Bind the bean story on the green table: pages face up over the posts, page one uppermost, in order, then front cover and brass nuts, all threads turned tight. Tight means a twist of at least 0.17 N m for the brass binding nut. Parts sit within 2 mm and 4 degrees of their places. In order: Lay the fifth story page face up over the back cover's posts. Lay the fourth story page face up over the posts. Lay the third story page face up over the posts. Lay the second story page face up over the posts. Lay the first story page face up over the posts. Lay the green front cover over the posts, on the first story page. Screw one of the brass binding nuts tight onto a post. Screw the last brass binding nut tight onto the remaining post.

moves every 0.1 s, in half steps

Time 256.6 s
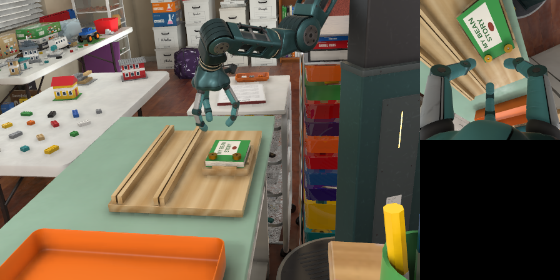C523 R495601524500600500534500406059t500462653i533519652m467519652e554553544

R521480510500470500500
R521480510502470499500
R521482510502472499500
R521482510500472500500
R521482510500472500500
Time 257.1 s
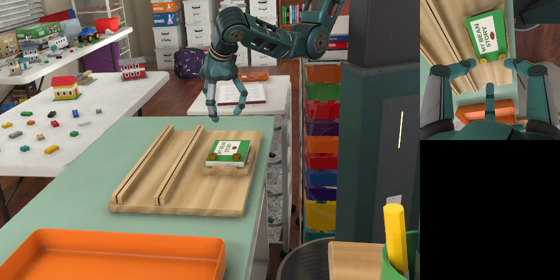C523 R501596526500600500558500419060t500462653i533519652m467519652e561559548

R518484510500476500500
R514490507500484500500
R507494503500492500500
hold
hold
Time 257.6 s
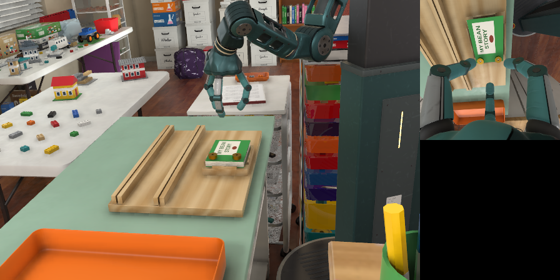C523 R503594527500600500566500425060t500462653i533519652m467519652e565561550

R500500500500500500500
hold
hold
hold
hold
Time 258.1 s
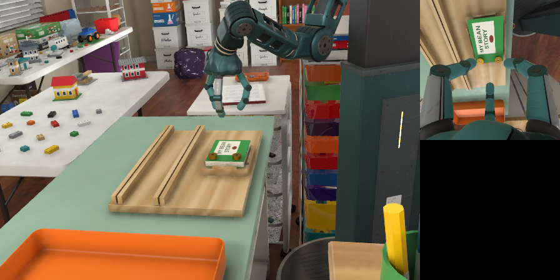C523 R503594527500600500566500425060t500462653i533519652m467519652e565561550

hold
hold
hold
hold
hold
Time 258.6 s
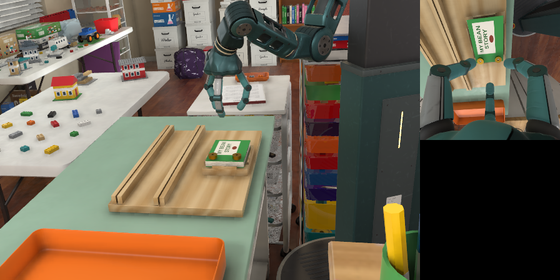C523 R503594527500600500566500425060t500462653i533519652m467519652e565561550

done
